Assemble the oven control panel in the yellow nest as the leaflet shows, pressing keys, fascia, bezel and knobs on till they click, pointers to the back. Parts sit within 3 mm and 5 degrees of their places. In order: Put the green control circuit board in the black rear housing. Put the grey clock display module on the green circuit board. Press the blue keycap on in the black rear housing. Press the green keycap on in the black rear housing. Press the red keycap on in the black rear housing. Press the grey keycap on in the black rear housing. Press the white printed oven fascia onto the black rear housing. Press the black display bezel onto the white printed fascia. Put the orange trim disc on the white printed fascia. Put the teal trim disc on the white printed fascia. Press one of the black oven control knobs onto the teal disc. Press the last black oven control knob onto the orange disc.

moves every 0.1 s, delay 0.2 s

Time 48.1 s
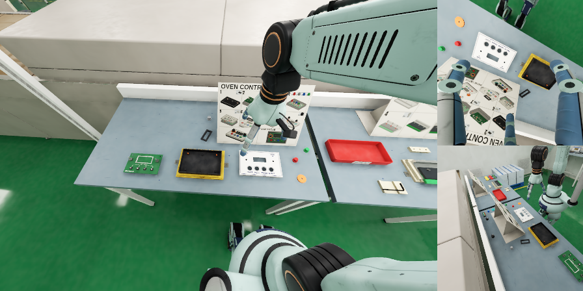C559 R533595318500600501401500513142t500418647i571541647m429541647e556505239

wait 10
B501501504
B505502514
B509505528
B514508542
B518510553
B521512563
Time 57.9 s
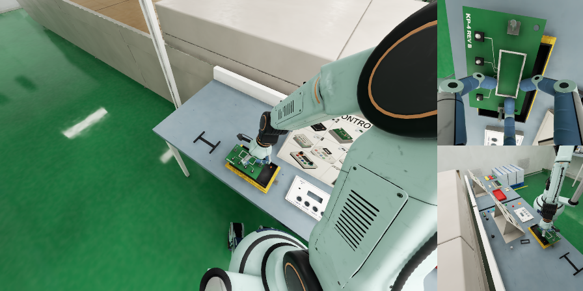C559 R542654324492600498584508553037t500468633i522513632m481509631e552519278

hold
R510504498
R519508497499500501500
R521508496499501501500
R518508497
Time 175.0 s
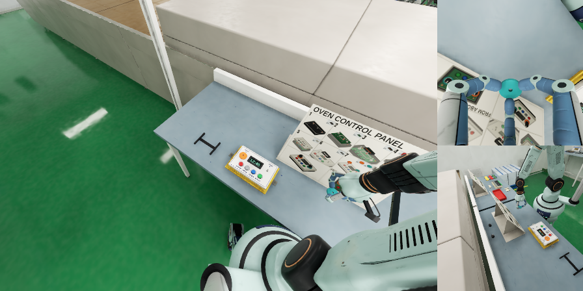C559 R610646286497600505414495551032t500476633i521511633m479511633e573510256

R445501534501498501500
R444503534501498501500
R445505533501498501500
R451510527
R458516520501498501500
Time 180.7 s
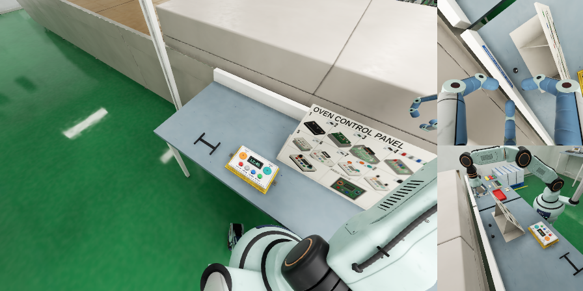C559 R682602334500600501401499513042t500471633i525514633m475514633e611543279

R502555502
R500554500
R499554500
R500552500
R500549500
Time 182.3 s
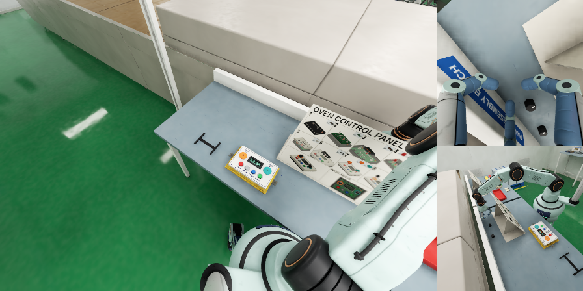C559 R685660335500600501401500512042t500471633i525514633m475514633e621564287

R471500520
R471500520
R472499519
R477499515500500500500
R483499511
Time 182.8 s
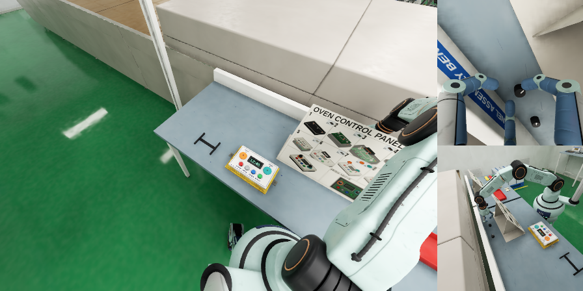C559 R672659344501600501401500512042t500471633i525514633m475514633e614559291

R491501506
R497501502
R500500500
hold
R501502500
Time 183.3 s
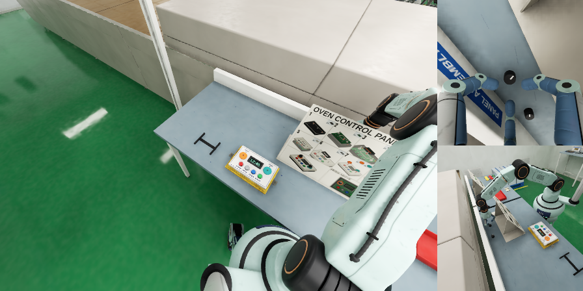C559 R664659350501600501401500512042t500471633i525514633m475514633e609557294

R501511501
R500521501
R500522500
R500517500
R500509500
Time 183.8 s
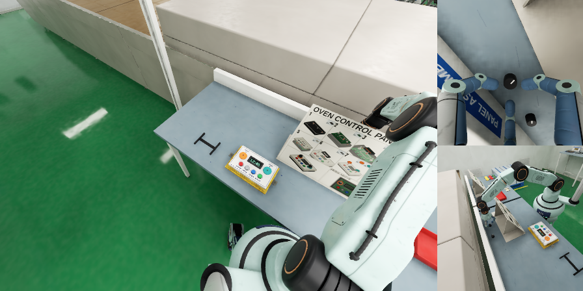C559 R664665350500600501401500512042t500471633i525514633m475514633e610560295

hold
hold
Rt500507500i495497500m505497500
Rt500513500i490494500m510494500
Rt500512500i490494500m511494500
Rt500509500i490494500m510494500
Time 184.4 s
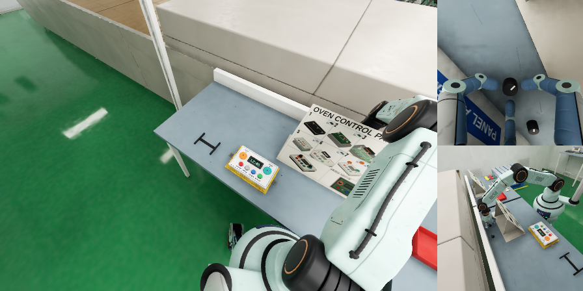C559 R664668350500600501401500512040t500472633i524514633m476514633e611562296

Rt500506500i495497500m505497500
R500501500t500497498i497498497m503498497
Rt500499497i495497495m505497495
Rt500499497
R500500500m504499497
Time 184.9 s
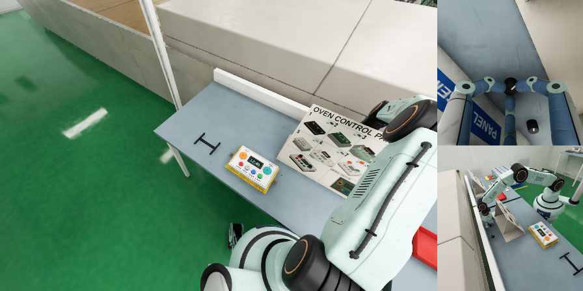C559 R664668350501600501401500512020t500483634i516509634m484509634e611562296

R500494500t500502499
R500486500t500503498m505498497
R500479500i495498497
R500476500t500504498i494497497m506497497
R500484500i493497496m507496496
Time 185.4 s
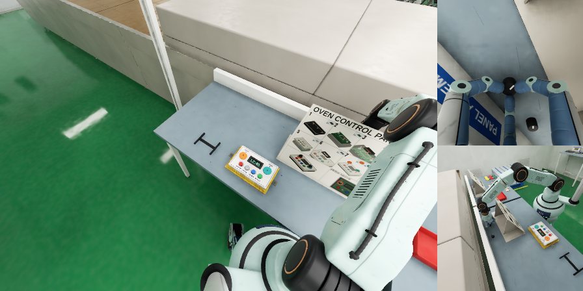C559 R664666350500600501401500512020t500481632i515508632m485508632e611561295

Rt500505497i493496495
Ri492496495m508496495
hold
R500498500
R500485500m507495495
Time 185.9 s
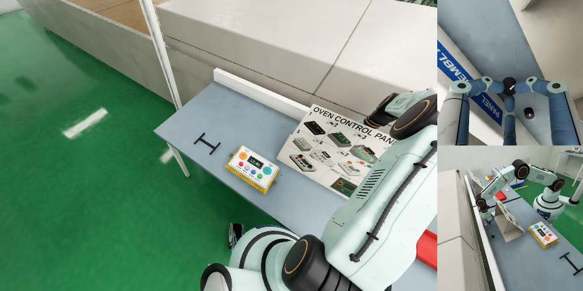C559 R664659350501600501401500512020t500481632i515508632m485508632e609557294

R501469500i493495495
R501452500500501500500
R500441500
R500436500500501500500
R500435501
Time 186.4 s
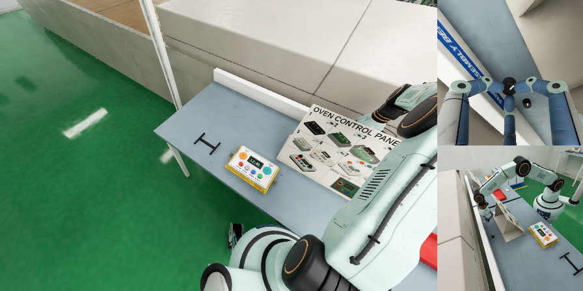C559 R664646350501600501401501513020t500480632i515508632m485507632e607551292

R499436501500502500500
R497437500499504500500
R488440496499511501500
R477445493500520501500
R464454488500530501500
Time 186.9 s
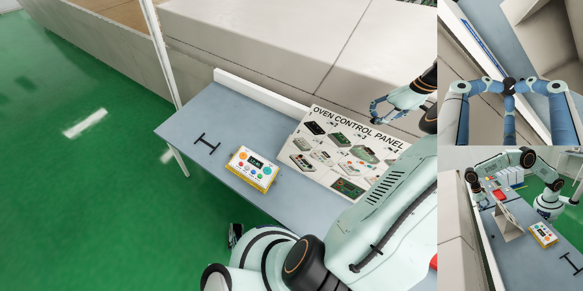C559 R664611350502600501401501517020t500480632i515508632m485507632e603541287

R453465484499538501500
R449474483499541501500
R448479483500543501500
R450486484500542501500
R451492483499543501500
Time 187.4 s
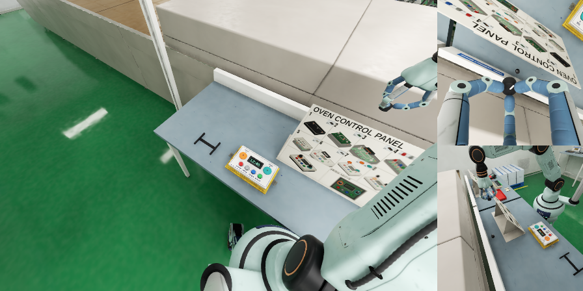C559 R644588343501600501427500568020t500480632i515508632m485507632e587523276

R452499484499543501500i494494495m506494495
R453506484499542501500
R454514484499542501500
R456521484500542501500
R457528484500543501500
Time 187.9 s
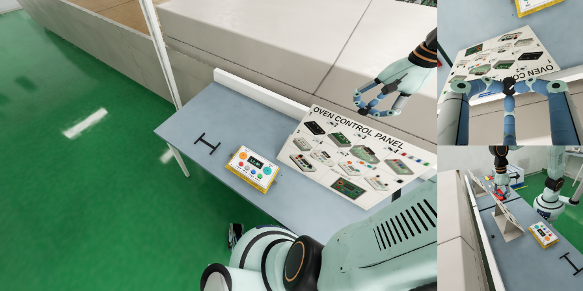C559 R617585334501600501498499600020t500480632i515507632m485507632e570511262

R458534484500543501500
R458539485500543500500
R459540485500542500500
R459542485500543501500
R460541485500542501500
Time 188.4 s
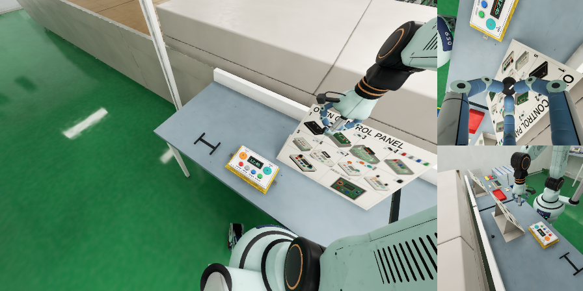C559 R594602326501600501570499571020t500480632i515507632m485507632e560507252

R460541485500542501500
R460542485500542500500
R464544486500539500500t500507496i495496497
R468546487500535501500t500506497i491498496m509498496
R477545490501527501500t500503500
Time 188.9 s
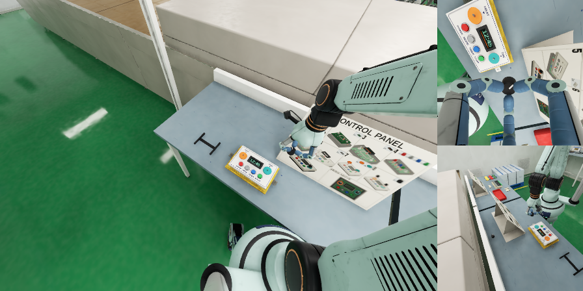C559 R571625318501600500600499499016t500481631i514505631m486505631e558507252

R486541494501518500500t500500504i501504505m498504505
R494525497500509500500t500501504
R498508499t500499501i501501502m499501502
Rt500501501i501501501m499501502
R500500500500500500500m499501501
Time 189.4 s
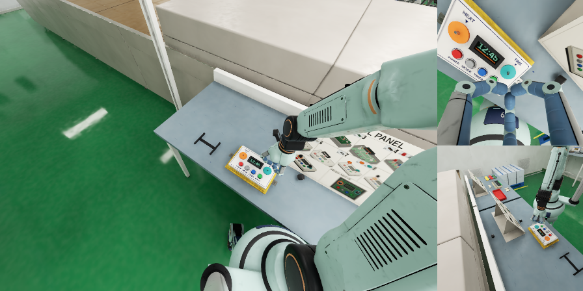C559 R560646314501600499591499458007t500487632i509505632m491505631e557511265

Rm499501501
R500500500
R504500498500495500500t500492500i508504500m492504500
R516501494500482500500t500483501i515508500m485509500
R527502491500469501500
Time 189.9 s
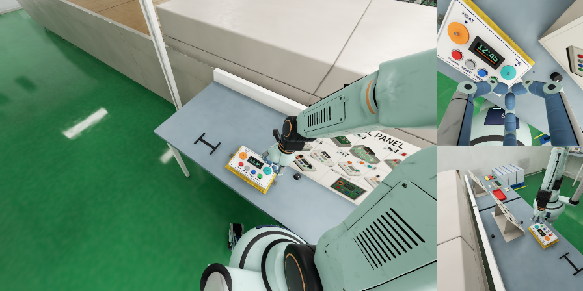C559 R560646314501600499590499457008t500488633i510506632m490506633e557511265

R533503489501462501500
R536504489501459500500t500497499
R537506490500457499500
R536510492500458499500t500500499
R536516496500459500500
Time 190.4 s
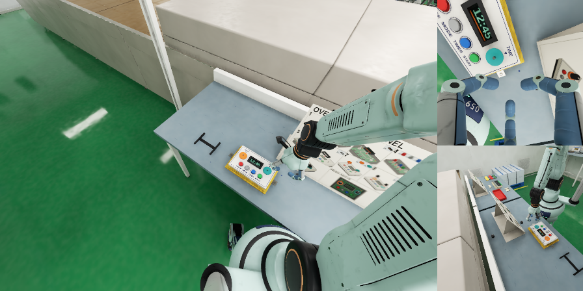C559 R574647309500600501599500511041t500471634i524514632m475515633e562511264

R535521501500462500500
R531523505500469499500
R522520505500478499500
R511511503500488499500
hold
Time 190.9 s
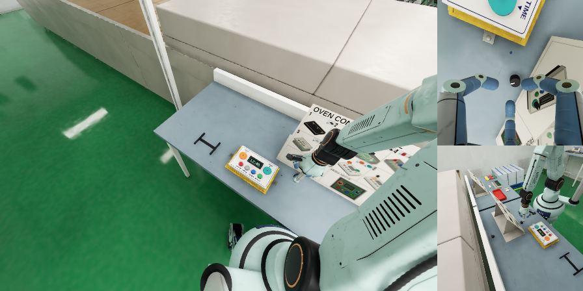C559 R593656308500600501568500573042t500471633i525514632m475515633e572517273

hold
hold
R501511499
R501522499
R501523500
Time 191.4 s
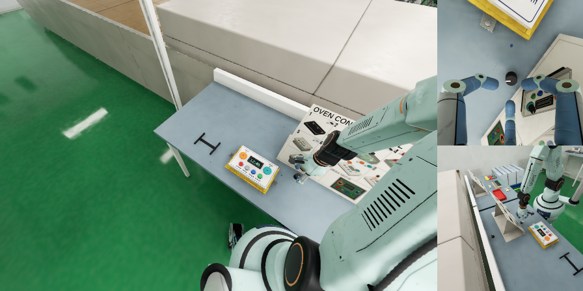C559 R596659309501600501560499580042t500471633i525514632m475515633e575519276

R500517500
R499509499
hold
R500500500
Rt500507500i495497500m505497500
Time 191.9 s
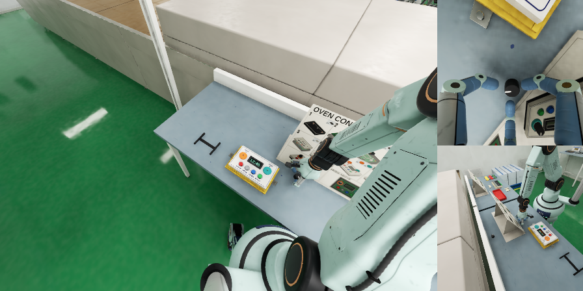C559 R596669308501600501560499580042t500471633i525514632m475515633e579524283

Rt500513500i490494500m510494500
Ri490494500m510494500
Rt500509500i489494500m511494500
Rt500506500i498499500m502499500
Rt500496499i497500497m503499497
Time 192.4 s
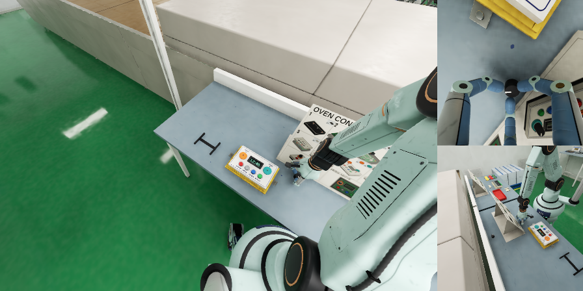C559 R596669308501600501560499580023t500482633i517510633m482510633e579525283

Rt500497497i495498495m505498495
hold
R500500500t500502499i494497498m506497498
R500494500m507497498
R500486500t500504499i493497497m507497497
